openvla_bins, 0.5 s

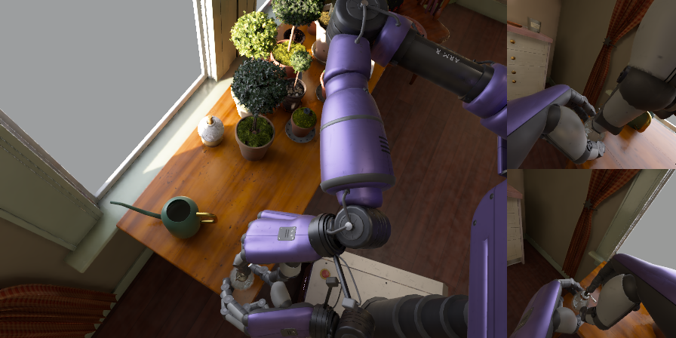R 19 270 871, -14 58 80, -97 -25 2, 22, tips 26 46 217, 28 118 220, 3 70 122, -19 70 116, -37 68 105. L -32 324 977, -48 -38 79, 83 -48 27, 63, tips 26 -35 218, 42 -123 219, 11 -124 219, -17 -75 98, -39 -73 89. Camera 1062, 5 -42 -90

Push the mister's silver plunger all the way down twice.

130 120 110 128 128 128 36 128 128 128 128 128 128 128 128 128 128 128 128 128 128 128 128 128 128 128 128 128 73 128 128 128 128 128 128 128 128 128 128 128 128 128 128 128
